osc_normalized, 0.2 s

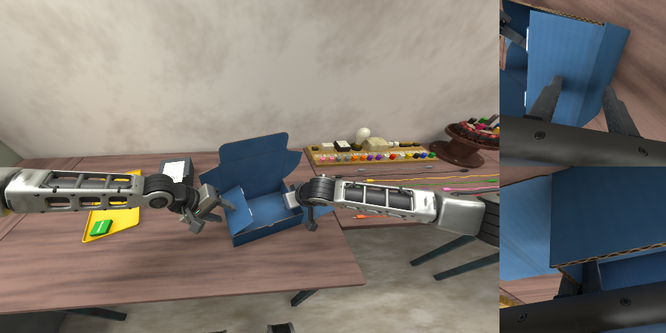R 462 -180 25, 48 12 -87, -24 97 0, 3. L 395 45 83, 16 -61 -78, -20 75 -63, 51. Base. Camera 121 -6 536, 72 -6 -69, -9 -100 0

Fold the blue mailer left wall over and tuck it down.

[0.000, 0.000, 0.000, 0.000, 0.000, 0.000, 0.99, 0.010, -0.046, -0.004, 0.155, 0.040, 0.003, 0.06, 0.000, 0.000, 0.000]
